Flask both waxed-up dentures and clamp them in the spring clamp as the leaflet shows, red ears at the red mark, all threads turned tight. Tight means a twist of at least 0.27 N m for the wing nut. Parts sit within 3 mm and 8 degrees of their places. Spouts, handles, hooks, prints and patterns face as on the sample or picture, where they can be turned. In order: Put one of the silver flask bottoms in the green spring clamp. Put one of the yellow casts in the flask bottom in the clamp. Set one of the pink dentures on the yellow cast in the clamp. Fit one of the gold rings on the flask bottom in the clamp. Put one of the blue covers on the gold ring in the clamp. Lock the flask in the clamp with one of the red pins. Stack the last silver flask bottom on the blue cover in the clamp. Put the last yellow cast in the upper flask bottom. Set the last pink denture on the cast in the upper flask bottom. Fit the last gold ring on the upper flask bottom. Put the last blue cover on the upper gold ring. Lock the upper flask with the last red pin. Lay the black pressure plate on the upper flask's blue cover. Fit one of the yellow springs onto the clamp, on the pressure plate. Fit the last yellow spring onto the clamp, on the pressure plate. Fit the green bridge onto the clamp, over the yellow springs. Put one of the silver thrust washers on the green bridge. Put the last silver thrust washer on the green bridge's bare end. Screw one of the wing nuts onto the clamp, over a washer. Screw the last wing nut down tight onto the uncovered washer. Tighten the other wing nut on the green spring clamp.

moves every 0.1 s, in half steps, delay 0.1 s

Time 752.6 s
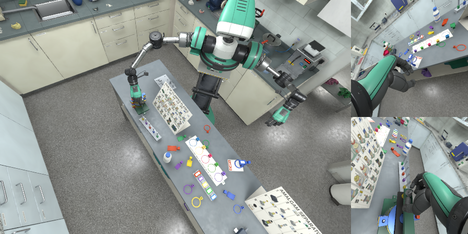C562 R463762421514599501525497403016t517525607i517569608m506543574r490541564l479539558e485704517 L678724370500600500562500578018t515469624i523436625m506437625r490460566l478461559e727715454

R500472500
R505454512r500499501
R518448539
R526456566
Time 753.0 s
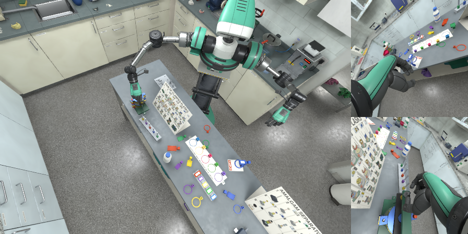C562 R465754424514599501525497403016t517525607i517569608m506543574r490541566l479539559e485702522 L678724369500600500562500578018t515469624i523436625m506437625r490460566l478461559e727715454

R535478584
R535498584
R531508574
R522508556
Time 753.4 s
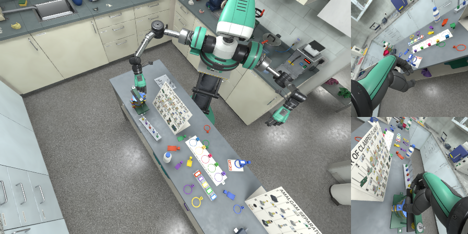C562 R471752440513599500525497403016t517525607i517569608m506543574r490540566l479539559e488694539 L679724370500600500562500578018t515469624i523436625m506437625r490460566l478461559e727715454

R516504537
R509502521
R505500510
hold
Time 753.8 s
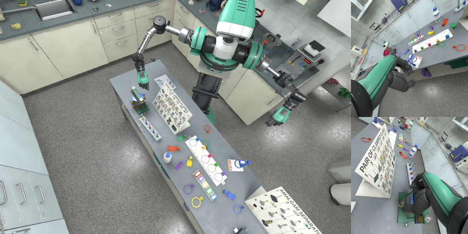C562 R474753445514599500525497403016t517525607i517569608m506543574r490540566l479539559e490692544 L679724370500600500562500578018t515469624i523436625m506437625r490460566l478461559e727715454

R500500500
hold
Rt500499501i500501502
Rt500495507i498508509
Rt501482516i497521516
Rt501472516i499527514
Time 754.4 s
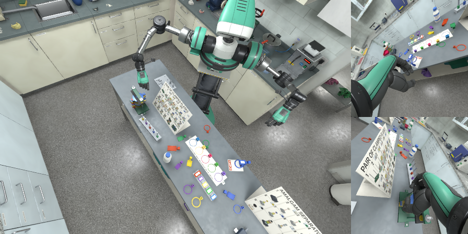C562 R474753445514599501525497403019t517524609i516571612m506543574r490540566l479539559e490692544 L678724370500600500562500578018t515469624i523436625m506437625r490460566l478461559e727715454

Rt500470508i500526505
Rt498481501
Rt497491499
Ri501502499
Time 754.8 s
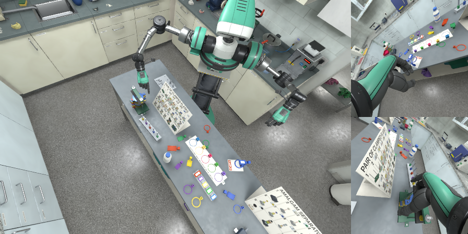C562 R474753445514599501525497403067t518491624i515604624m506543574r490540566l479539559e490692544 L678724370500600500562500578018t515469624i523436625m506437625r490460566l478461559e727715454

hold
R503502508t499508501i500496501
R512506525500504502500t500513501i500490502
R527516548500508506500t500514501i500485502
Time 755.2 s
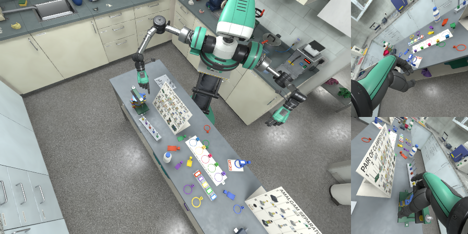C562 R474753446514599501525497403068t515490624i515605624m506543574r490540566l479539559e490691544 L678724370500600500562500578018t515469624i523436625m506437625r490460566l478461559e727715454

R541528575501512510500t500512500i500486501e543466575
R552542596501512510500t500512500i500489500
R557554604499510508500t500513500i500490500
R559564604500508506500t500512500i500490500
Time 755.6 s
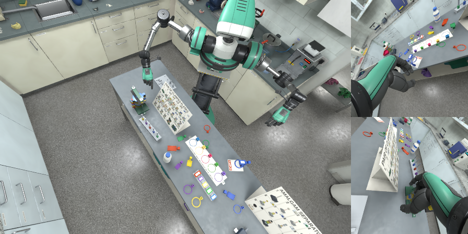C562 R481758460508600500518499402042t515508625i515587626m506543574r490540566l479539559e498685558 L678724370500600500562500578018t515469624i523436625m506437625r490460566l478461559e727715454

R562570598502506506500t500510500i500489500
R566574588502506504500t500509500i500488500
R571574579502506504500t500501500i500498500
R566572566502506504500t500504499i500494499l500500499
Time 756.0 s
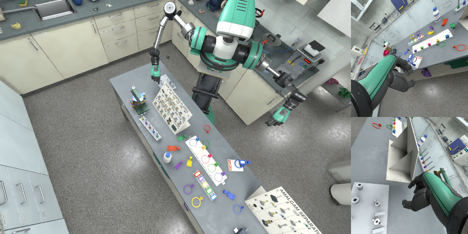C562 R496775482503600500512499401020t515522625i515572626m506543574r490540566l479539559e512678571 L679724370500600500562500578018t515469624i523436625m506437625r490460566l478461559e727715454

R549568547t500500499i500496500l500501500
R530560528502502502500t500504500
R511546511t500502500i500498500
R502530504t500507499i500493498m500500499r500500499l500500499
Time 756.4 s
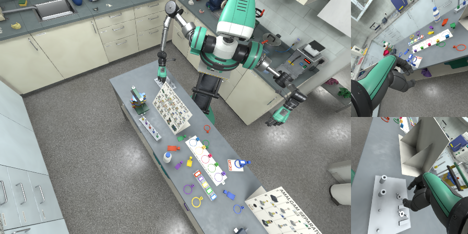C562 R504787491501600500510500400017t515523624i516568626m506543574r490540566l479539559e512678571 L679724370500600500562500578018t515469624i523436625m506437625r490460566l478461559e727715454

R498514500t500501500i500499499m500500501r500500501l500499500
Rt500502500i500497500m499500500r499500500
Rt500498501i500503501m500500501r500500501
hold
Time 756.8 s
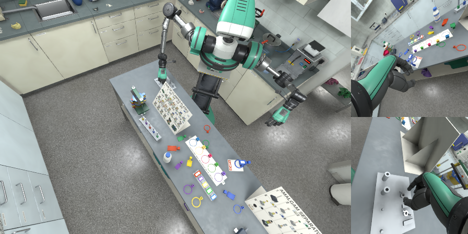C562 R505791491501600500510500400012t515527624i516565625m506543574r490540566l478539559e509679569 L678724370500600500562500578018t515469624i523436625m506437625r490460566l478461559e727715454

R500504500i499502500
R500516500
R500526498
R500532498
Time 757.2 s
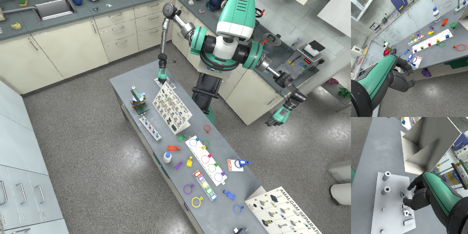C562 R505793491501600501510501400014t515526625i515567625m507543574r490540566l478539559e507681568 L679724370500600500562500578018t515469624i523436625m506437625r490460566l478461559e727715454

R500532500
R500524500
R500516502
hold
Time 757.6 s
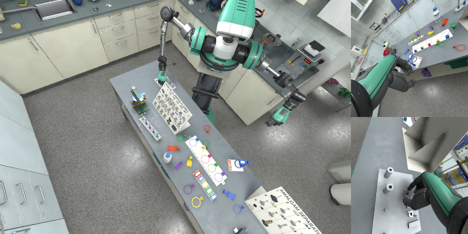C562 R505798491501600501510500400014t515526625i515567625m507543574r490540566l478539559e505684566 L678724370500600500562500578018t515469624i523436625m506437625r490460566l478461559e727715454

Rt500501500
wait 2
R500502500
Rt500503500i500497500
R500500500t500505500i500495500
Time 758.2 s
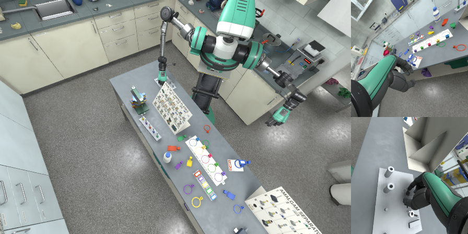C562 R505799491501600501510501401014t515526625i515567625m507543574r490540566l478539559e505684566 L679724370500600500562500578018t515469624i523436625m506437625r490460566l478461559e727715454

Rt500506500
Rt500506500i501494500
Rt500505500i501494500
Rt500505500i501493500
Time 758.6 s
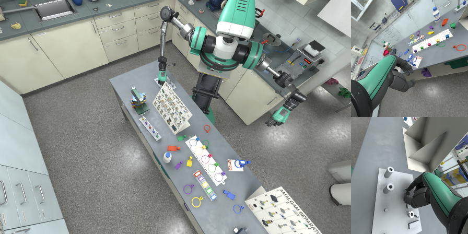C562 R505799491500600500510500401006t515533625i515564626m507543574r490540566l478539559e505684566 L679724370500600500562500578018t515469624i523436625m506437625r490460566l478461559e727715454

R500502502t500505500i501492500
Rt500501500i501494499
Rt500506498i501491497m500500499r500500499
Rt501512496i502486495m500500497r500500497l501501498
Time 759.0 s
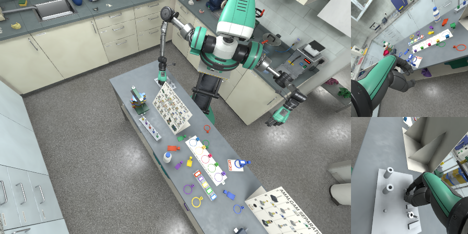C562 R505798491500600500510500400003t515534625i515561627m507543574r490540566l478539559e505685567 L679724370500600500562500578018t515469624i523436625m506437625r490460566l478461559e727715454

Rt502516494i503483494l501501497
Rm500500497r500500497
Rt501515495i503482494m500500497r500500497l501500498
Rm500500497r500500497l500500498
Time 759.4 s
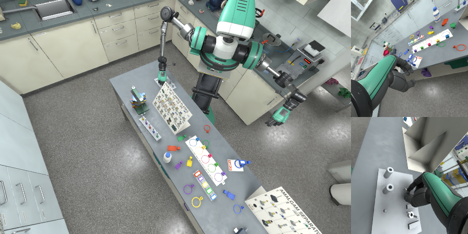C562 R505798491500600500510500400001t515536624i516561626m507544571r490540563l479540557e505685566 L679724370500600500562500578018t515469624i523436625m506437625r490460566l478461559e727715454

Rm500500497r500500497l500500498
R500500502
R500490502t502515495m500500497r500500497l500501498
R498476500
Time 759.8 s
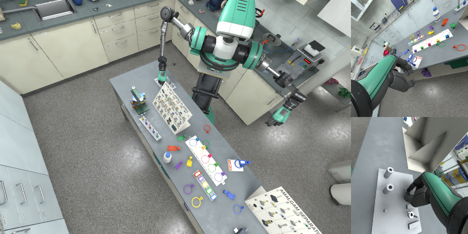C562 R505798491501600500510500400002t515535624i515560626m507544567r490540559l479540554e505684566 L678724370500600500562500578018t515469624i523436625m506437625r490460566l478461559e727715454

R492458493i503483494m500500497r500501498l500501498
R483448483
R466446462m500501498r499501499l500501498
R448448443e482486475
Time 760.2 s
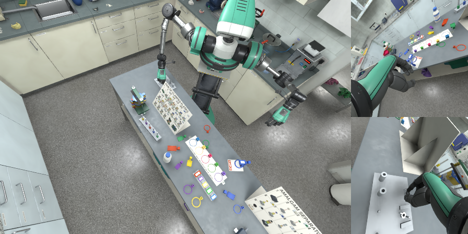C562 R501788487500600501510501400002t515535624i516560626m507544564r490541557l478541552e507679567 L679724370500600500562500578018t515469624i523436625m506437625r490460566l478461559e727715454

R433450428500504500500e470494464
R427450421500510500500m500500499r500501499e467496458
R423446423498524500500
R424442429498536500500
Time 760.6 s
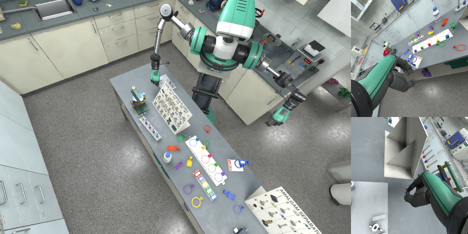C562 R486778472501600501502501400002t515535624i516560626m507545563r490542556l478542551e501677559 L678724369500600500562500578018t515469624i523436625m506437625r490460566l478461559e727715454

R435444444498544502500
R451450457500546502500e496432440
R456452463500546500500e499456460
R449446459498552500500e497492486
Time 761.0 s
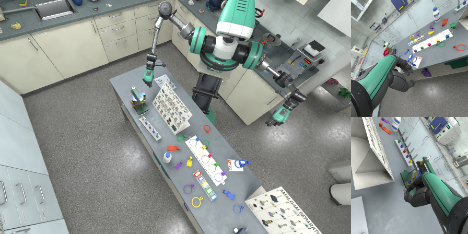C562 R475768462500600501470501404002t515535624i516560626m507545563r490542556l478542551e499667548 L679724369500600500562500578018t515469624i523436625m506437625r490460566l478461559e727715454

R435436458498562500500
R426430459498568502500
R420426461500568502500
R420430465500564502500
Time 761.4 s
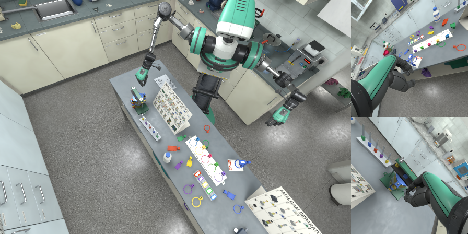C562 R462756454500600500436500423002t515535624i516560626m507545563r490542556l478542551e498669547 L678724370500600500562500578018t515469624i523436625m506437625r490460566l478461559e727715454

R426440469500558500500
R438462474500548500500
R453486481500536500500
R475508490500520500500
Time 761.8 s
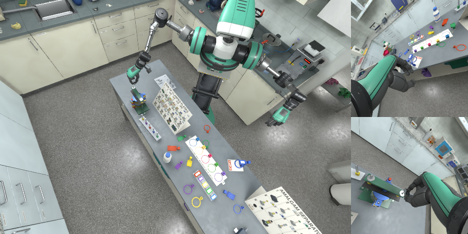C562 R448746448500600501412500453002t515535624i516560626m507545563r490542556l478542551e492677541 L679724369500600500562500578018t515469624i523436625m506437625r490460566l478461559e727715454

R492518497
R500514500
R502506500
R500500500500500502500
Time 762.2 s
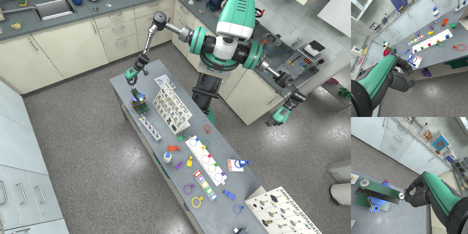C562 R446748447500600501409500458002t515535624i516560626m507545563r490542556l478542551e490681539 L678724370500600500562500578018t515469624i523436625m506437625r490460566l478461559e727715454

hold
hold
hold
R502502500
R502506500500500502500
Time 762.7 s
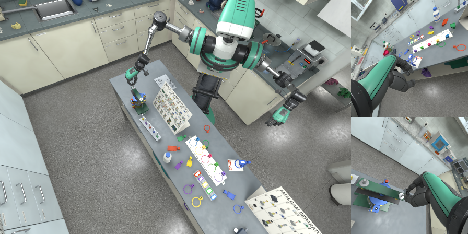C562 R445748447499600501409499459002t515535624i516560626m507545563r490542556l478542551e490681539 L678724370500600500562500578018t515469624i523436625m506437625r490460566l478461559e727715454

R502512502500500504500t503515495r500501500
R502512502500500506500
R502512500
R502512500
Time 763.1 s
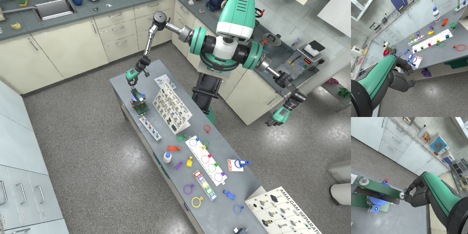C562 R446751447496600500409496458002t516535625i516560626m507545563r490543556l478542551e490681538 L678724370500600500562500578018t515469624i523436625m506437625r490460566l478461559e727715454

R500512500
R500512500
R500514500
R502514500
